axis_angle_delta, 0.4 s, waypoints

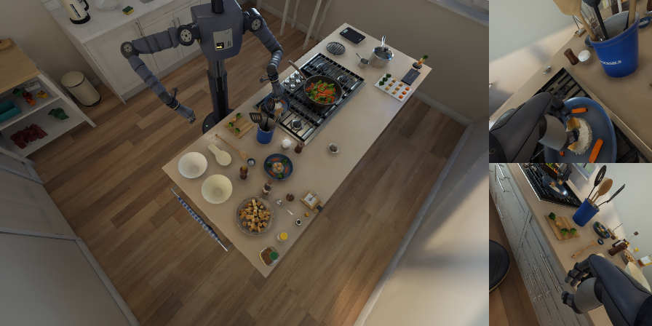R 369 -365 1029, 0 0 -100, 57 82 0, 16, tips 15 31 124, 21 62 125, 4 63 125, -13 63 122, -27 65 109. L 445 270 1038, -1 -1 -100, -96 -27 1, 7, tips 15 -31 124, 15 -63 125, 7 -44 70, -10 -40 62, -21 -39 56. Base. Camera 1322 -398 2210, -38 19 -91, 39 92 3

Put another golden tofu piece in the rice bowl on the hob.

right position: 0.0 0.0 0.0; rotation: 0.05 -0.78 0.62 0.1; gripper: 1.6; thumb: 0.0 0.1 0.0; index: 0.0 0.0 0.0; middle: 0.0 0.0 0.0; ring: 0.0 0.0 0.0; little: 0.0 0.0 0.0
left position: 0.0 1.2 -1.3; rotation: 0.98 -0.17 0.14 0.2; gripper: 0.3; thumb: 0.0 -0.2 0.0; index: 0.0 0.2 -0.1; middle: 0.0 0.0 0.0; ring: 0.0 0.0 0.0; little: 0.0 0.0 0.0
base: 0.0 0.0 0.0
